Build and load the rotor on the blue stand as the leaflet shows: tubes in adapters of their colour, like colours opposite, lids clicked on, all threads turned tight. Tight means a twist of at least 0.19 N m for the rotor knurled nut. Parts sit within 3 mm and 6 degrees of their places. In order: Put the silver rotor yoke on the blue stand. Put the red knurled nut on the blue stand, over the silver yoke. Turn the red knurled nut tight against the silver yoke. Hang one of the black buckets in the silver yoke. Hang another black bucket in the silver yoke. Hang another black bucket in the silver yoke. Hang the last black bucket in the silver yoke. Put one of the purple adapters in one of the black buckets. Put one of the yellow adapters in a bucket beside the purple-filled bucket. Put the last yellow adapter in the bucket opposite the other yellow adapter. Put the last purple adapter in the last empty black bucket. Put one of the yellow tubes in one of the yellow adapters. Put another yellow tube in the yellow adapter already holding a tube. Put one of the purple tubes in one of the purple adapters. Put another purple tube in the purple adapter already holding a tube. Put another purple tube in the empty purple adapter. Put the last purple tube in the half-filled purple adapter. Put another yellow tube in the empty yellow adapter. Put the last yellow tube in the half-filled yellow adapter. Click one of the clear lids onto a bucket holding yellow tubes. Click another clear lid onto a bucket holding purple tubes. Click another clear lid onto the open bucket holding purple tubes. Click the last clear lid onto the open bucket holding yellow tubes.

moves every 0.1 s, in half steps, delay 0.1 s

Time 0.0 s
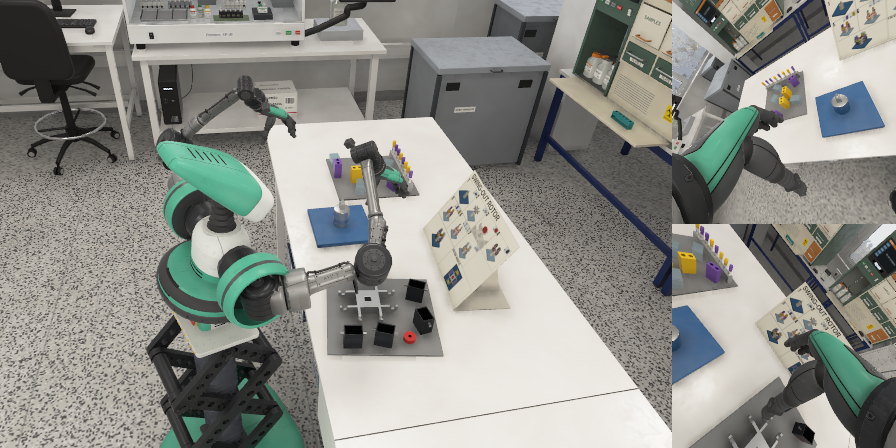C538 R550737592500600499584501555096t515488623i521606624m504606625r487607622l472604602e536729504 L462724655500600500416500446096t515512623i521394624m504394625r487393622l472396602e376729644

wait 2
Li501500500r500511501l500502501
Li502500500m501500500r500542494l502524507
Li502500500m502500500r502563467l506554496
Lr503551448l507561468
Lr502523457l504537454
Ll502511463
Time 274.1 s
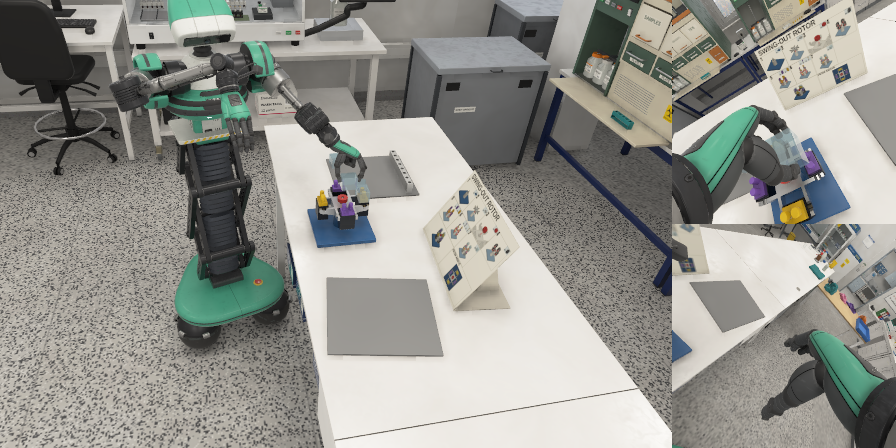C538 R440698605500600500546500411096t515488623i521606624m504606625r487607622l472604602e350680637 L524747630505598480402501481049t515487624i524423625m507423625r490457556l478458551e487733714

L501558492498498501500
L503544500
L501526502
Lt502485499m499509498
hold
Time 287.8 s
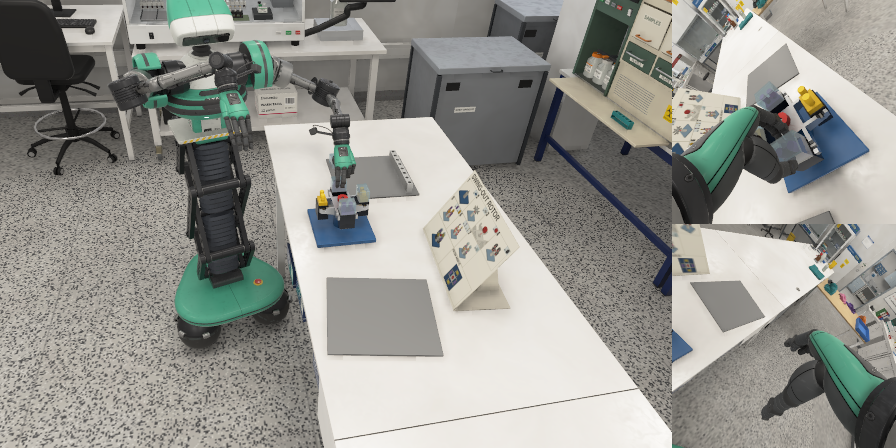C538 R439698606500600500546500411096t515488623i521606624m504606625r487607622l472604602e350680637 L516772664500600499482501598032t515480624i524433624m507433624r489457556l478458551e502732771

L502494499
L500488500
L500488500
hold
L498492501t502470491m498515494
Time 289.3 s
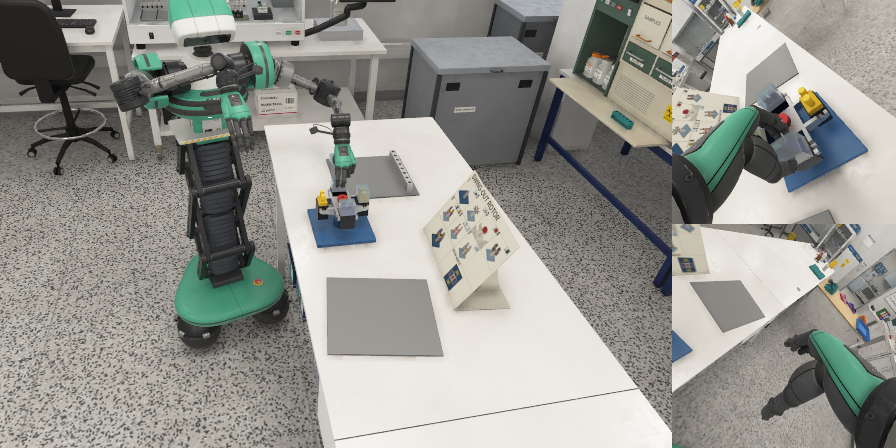C538 R440698606500600500546500411096t515488623i521606624m504606625r487607622l472604602e350680637 L516771664499600501482499598032t514480624i524433625m506433625r489457556l478458551e502732771

hold
Lt501485497i499507498m500508497
L500496500t500501500i500501500m500501500
L500494500i500499500m500499500
L498490501t500501500i500498500m500498500
L498472501t500501500i500497500m500498500
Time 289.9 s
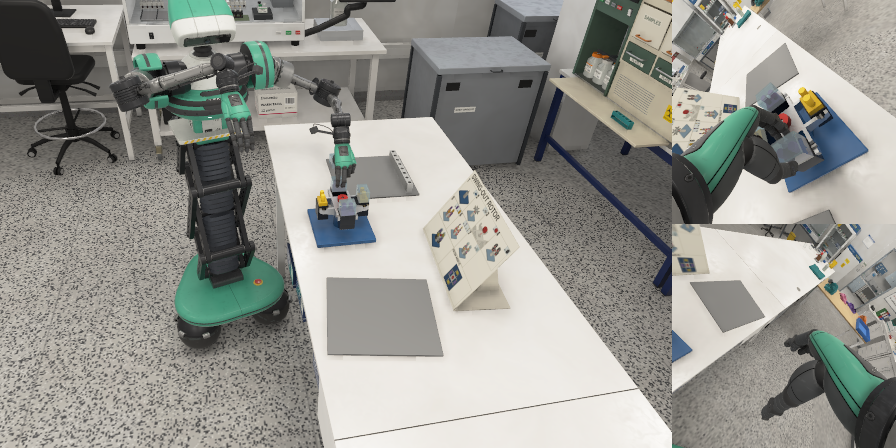C538 R440698606500600500546500411096t515488623i521606624m504606625r487607622l472604602e350680637 L516770664500600501482499598036t514483624i524431625m506431626r489457556l478458551e502732770

L502454506t500502500i500497500m500497500
L521448522t500506500i500491500m500491500r500502503l500502503
L541456544t501510500i500486500m500485500r500501503l500501503
L561486564501498502500t501514500i500483500m500482500r500502506l500501503
L567514575i500486500m500486500r500500504l501502504
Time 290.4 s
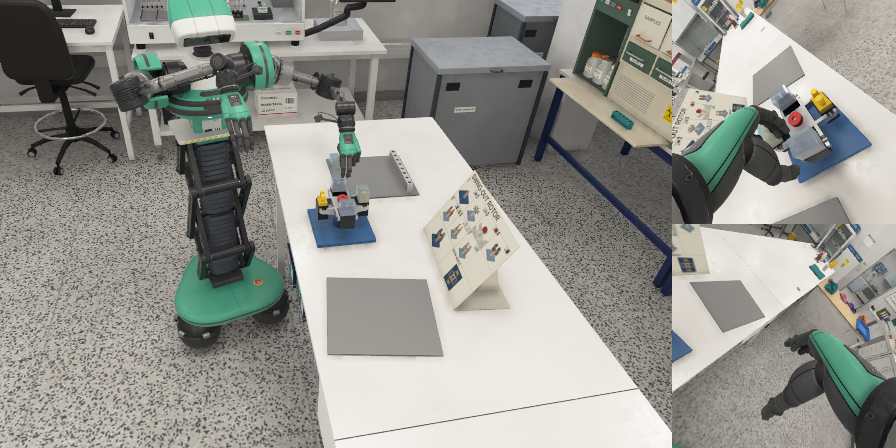C538 R440698605500600500546500411096t515488623i521606624m504606625r487607622l472604602e350680637 L521760670500600500482500598056t515490624i524419625m506419626r490458559l478459553e504726774

L553528570500498500500r500500504e490464557
L537526563r500500502l501501503e479510546
L527528561500498500500r500500502
L518532576r500500502l501500502
L510538593503498500500
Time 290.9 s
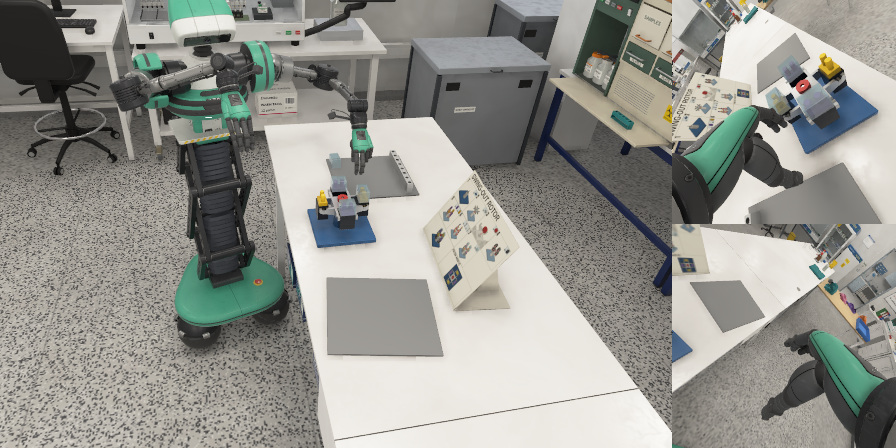C538 R440698606500600500546500411096t515488623i521606624m504606625r487607622l472604602e350680637 L533766687500600500480500598076t515499624i524408625m506408626r490459564l478461558e500722788

L497540606503496500500r500501501l500500502
L487540607l500500501
L476540606500496500500r500501501
L467538602
L463536600503498500500
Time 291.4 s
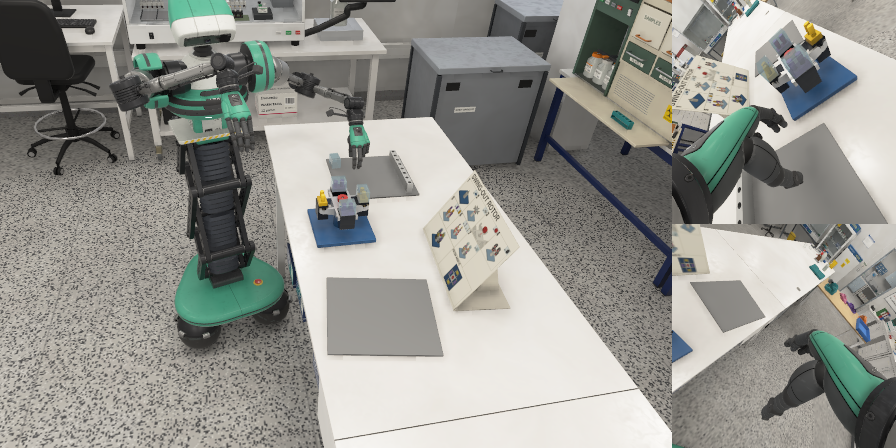C538 R440698606500600500546500411096t515488623i521606624m504606625r487607622l472604602e350680637 L530777716500600499477501597076t515499624i524408625m506408626r490460566l479461560e476740806

L459536598503498500500
L456536598501496502500
L456536598
L458534597501498502500e396522516
L458534594501498502500e394538494
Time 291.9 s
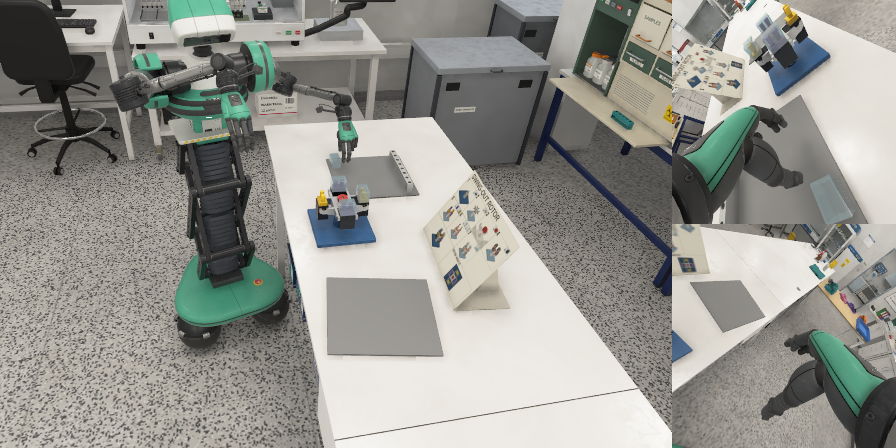C538 R440698606500600500546500411096t515488623i521606624m504606625r487607622l472604602e350680637 L520785739501600500475500597076t515499624i524408625m506408626r490460566l479461560e455743814

L464532579e413530489
L472526560501498502500
L483518532
L493512511
hold
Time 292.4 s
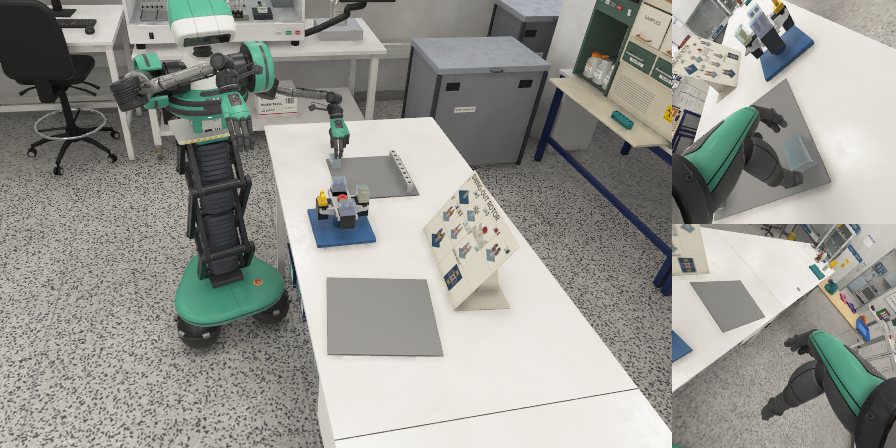C538 R440698606500600500546500411096t515488623i521606624m504606625r487607622l472604602e350680637 L514791755500600500473500596076t515499624i524408625m506408626r490460566l479461560e435748814

L502502499
hold
hold
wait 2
L499500498
L500500497
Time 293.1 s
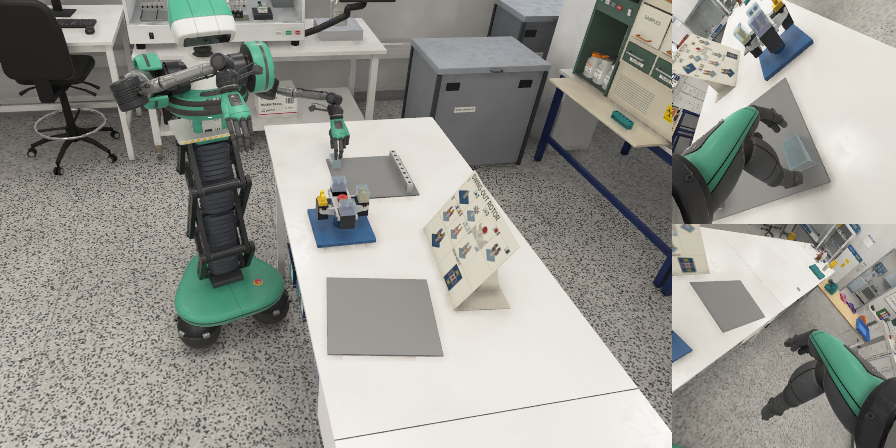C538 R440698606500600500546500411096t515488623i521606624m504606625r487607622l472604602e350680637 L514791755500600500473500596076t515499624i524408625m506408626r490460566l479461560e435748814

hold
hold
hold
L498518501t500495500i499506500m500505500
L500534503
L500542503t500495500i500506500m500505500
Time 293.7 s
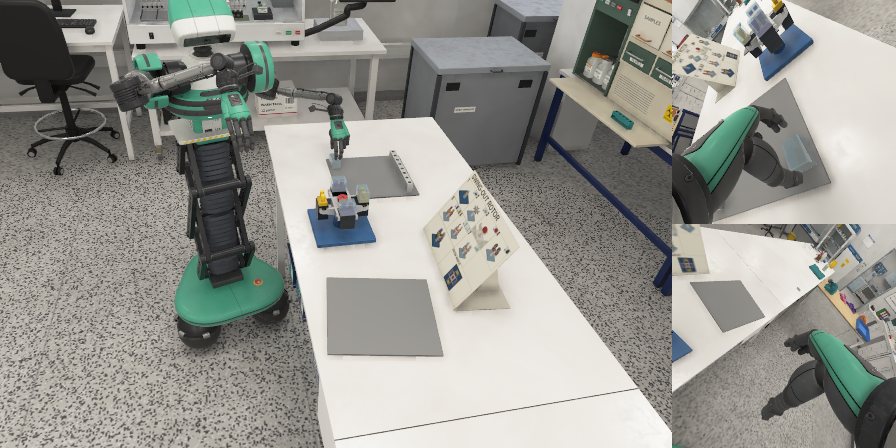C538 R440698606500600500546500411096t515488623i521606624m504606625r487607622l472604602e350680637 L514794754500600500473500596071t515497624i524411625m506410626r490460566l479461560e435749813

L501536502500502500500t500495500i500506500m500505500
L500522500t500495500i500506500m500505500
Lt500496500i500505500m500505500
Lt500496500i500505500m500505500
Lt500496500i500505500m500505500
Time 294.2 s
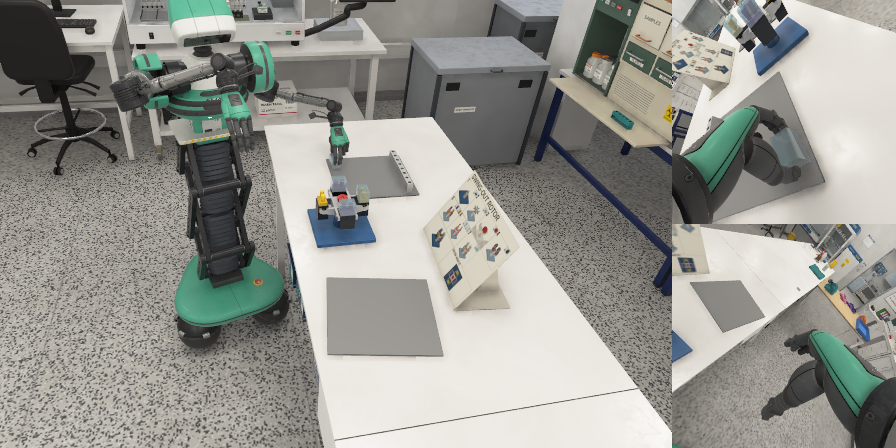C538 R440698606500600500546500411096t515488623i521606624m504606625r487607622l472604602e350680637 L514800755500600500474500597057t515490624i524419625m506417626r490460566l479461560e435750812

Lt500496500i500505500m500505500
Lt500501500i500499500m500506500
Lt500499500i500501500m500501499
Lt500492500i500503500m500502499r500500499l500500499
Lt500485499i499506500m500504499r500500497l501500497
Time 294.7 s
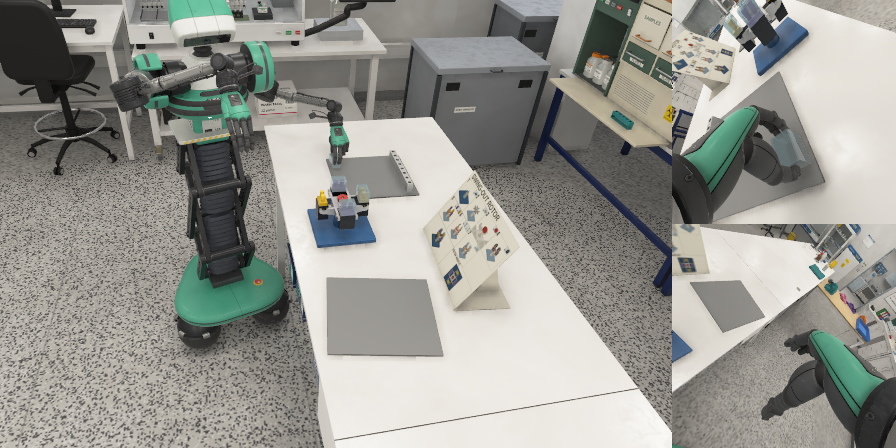C538 R440698606500600500546500411096t515488623i521606624m504606625r487607622l472604602e350680637 L514800755500600500474500597052t515490624i524422625m506423626r490460566l479461560e435750812

L499496498t501484498i499507499m500506498
L496482493m500507498r500500497l501499497
L493466479t501485498i499509499m500509498r500500497l501499497
L482456447
L471454418r500500497l500500498
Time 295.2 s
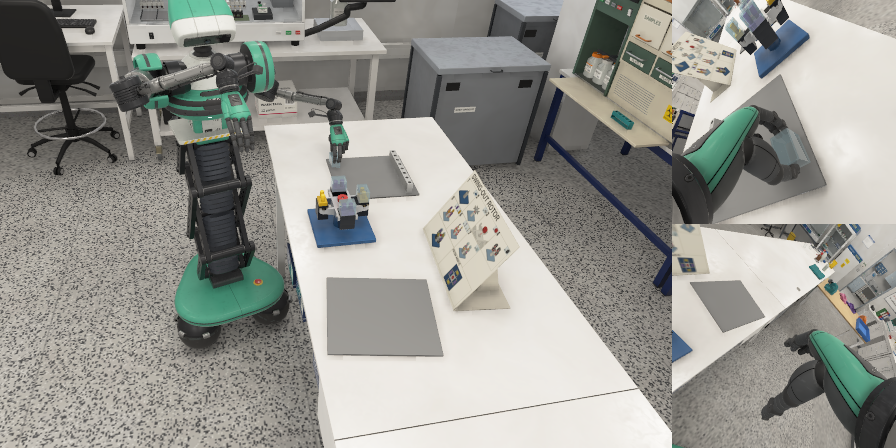C538 R440698606500600500546500411096t515488623i521606624m504606625r487607622l472604602e350680637 L513796753500600500474500597049t515487624i523423625m506422625r490460562l479460556e435749813

L465456401498502501500
L466456399r500499497l500500498
L466458399500502500500
L467458397
L469456396499502498500r500499498l500499499
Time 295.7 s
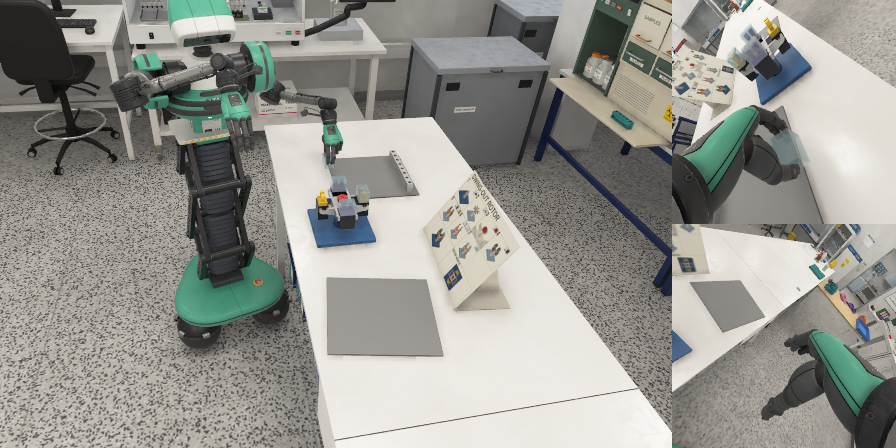C538 R440698606500600500546500411096t515488623i521606624m504606625r487607622l472604602e350680637 L504784727500600501475499597049t515487624i523423626m506423625r490459558l479460553e446753808

L472456396
L476456395498502501500
L483456395498502501500e590516431
L487456394i500508499r500499499l500499499
L490456394499502498500
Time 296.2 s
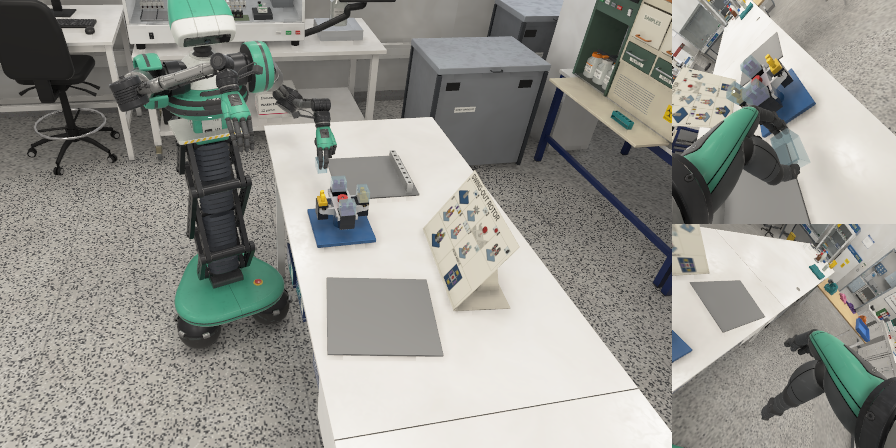C538 R440698606500600500546500411096t515488623i521606624m504606625r487607622l472604602e350680637 L499775702500600500477500597049t515487624i523423626m506423625r490458557l478459552e464756797

L496456394
L500456393
L505456392498502501500e562488389
L505458392e545488385
L506458391497504500500e531486384
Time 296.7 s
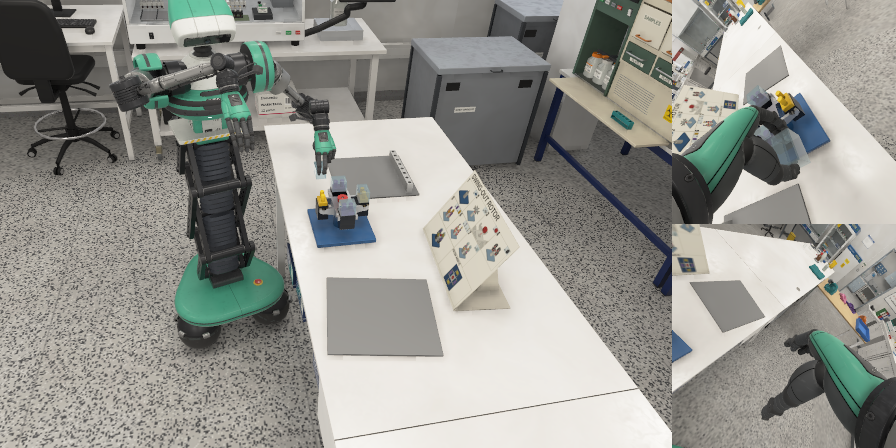C538 R440698606500600500546500411096t515488623i521606624m504606625r487607622l472604602e350680637 L498764675500600501478499598049t515487624i524423626m506423625r490458556l478458551e486754772

L509458391
L509460394
L507468401498502501500
L504494427
L502520455497502500500
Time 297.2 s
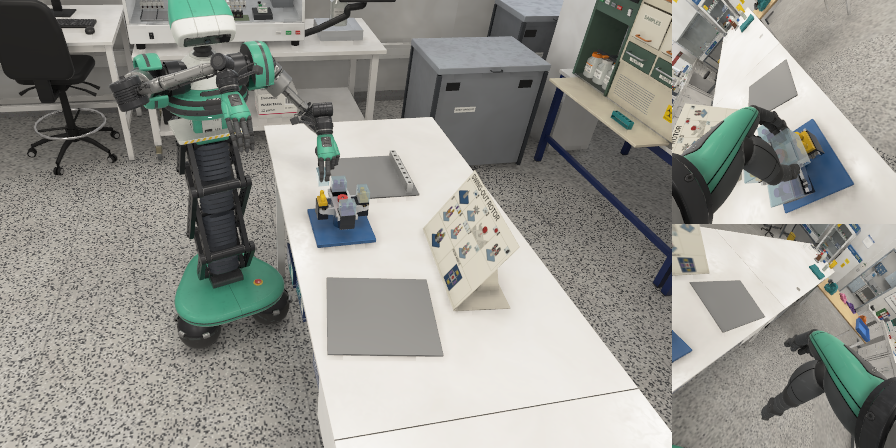C538 R440698605500600500546500411096t515488623i521606624m504606625r487607622l472604602e350680637 L501754646500600501480499598049t515487624i524423626m506423625r490458556l478458551e491748740

L500526482
L499516496
hold
hold
L499500498
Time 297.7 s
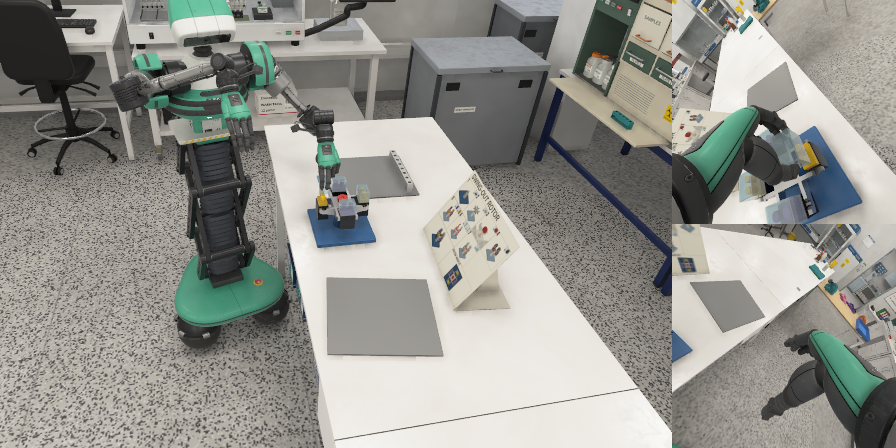C538 R440698606500600500546500411096t515488623i521606624m504606625r487607622l472604602e350680637 L501758642500600500480500598049t515487624i524423626m506423625r490458556l478458551e490749740

hold
Lt501481497i499510498m500509498
L501502502500498503500t502472494i498515497m500513497
L501506502499498506500t502470494m500514497
L501512502499498506500t503469493i499516497m499515496
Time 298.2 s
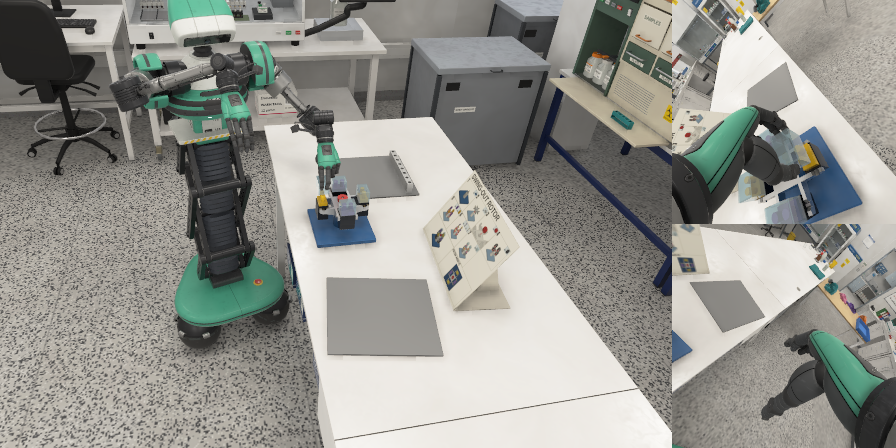C538 R440698605500600500546500411096t515488623i521606624m504606625r487607622l472604602e350680637 L501758642500600500480500598048t515487624i524423625m506423625r490458556l478458551e490749740

L500516500i499516497r499499500
L500518500
L500520500
L500524500
L500530500
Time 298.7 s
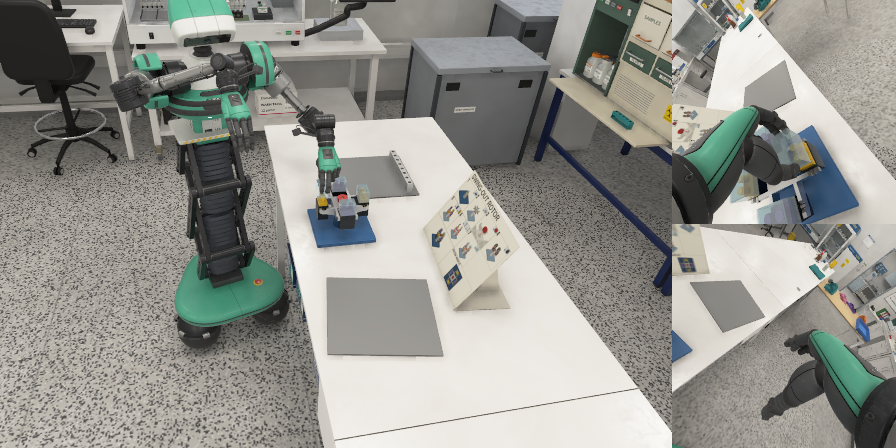C538 R440698606500600500546500411096t515488623i521606624m504606625r487607622l472604602e350680637 L501762642497600500479500598048t515486624i524423625m506423625r489457556l478458551e489750741

L500532500
L500532500
L500530500
L500534503
L500544503
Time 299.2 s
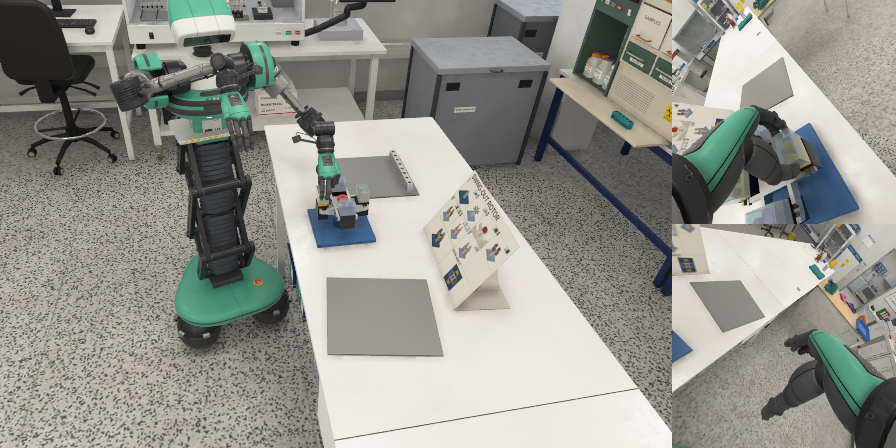C538 R440698606500600500546500411096t515488623i521606624m504606625r487607622l472604602e350680637 L501768642497600499479500598048t516486624i524423625m506423625r489457556l478458551e488752743

L501552502
L504538499
L501532502
L501518502
L501502502
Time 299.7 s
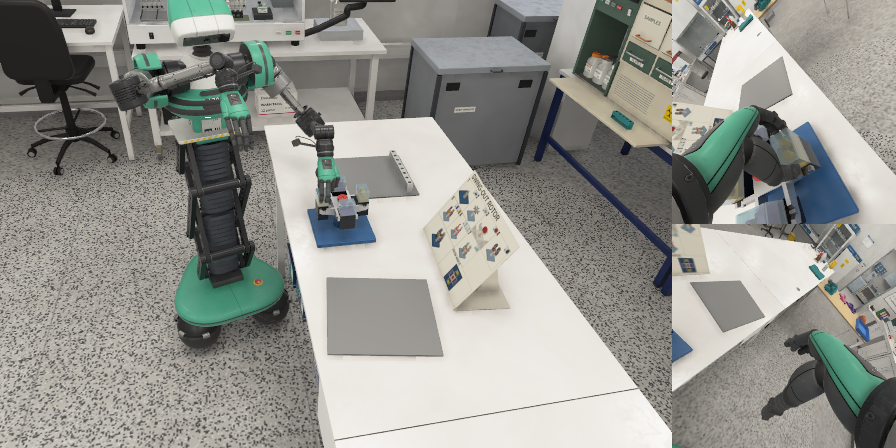C538 R439698606500600500546500411096t515488623i521606624m504606625r487607622l472604602e350680637 L501772642498600498479502598047t516487624i524424625m506424624r489457556l478458551e487753744

L503492500
L501486502
L498486501
hold
hold
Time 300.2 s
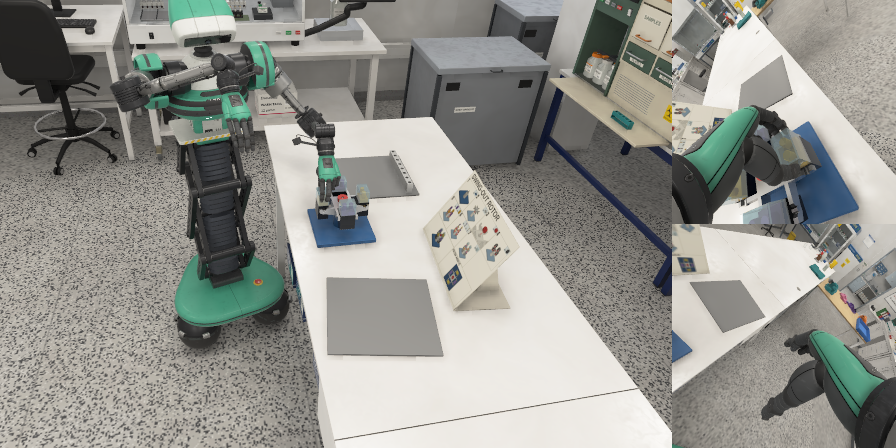C538 R441698605500600500546501411096t515488623i521606624m504606625r487607622l472604602e350680637 L502770642497600500479500598048t516487624i524424625m506424625r489457556l478458551e488753743

hold
hold
L500500500
L500504500
L498506501
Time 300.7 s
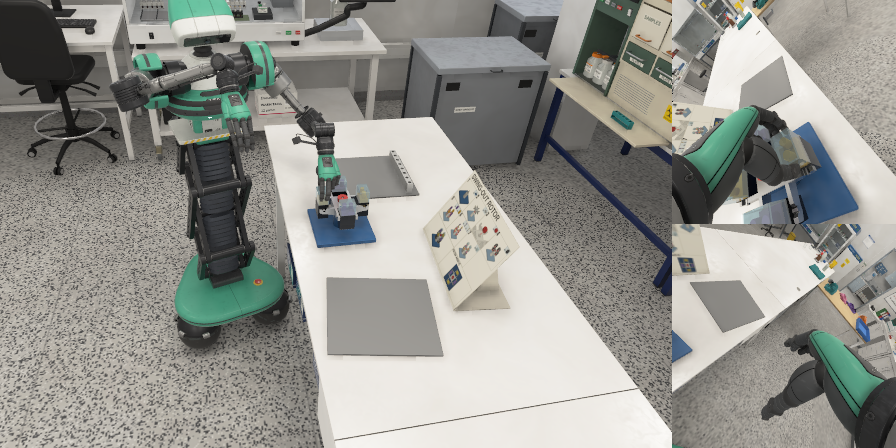C538 R440698605500600500546500411096t515488623i521606624m504606625r487607622l472604602e350680637 L501770642497600500479500598048t516487624i524424625m506424625r489457556l478458551e488753743

L498506501
hold
hold
hold
hold
hold
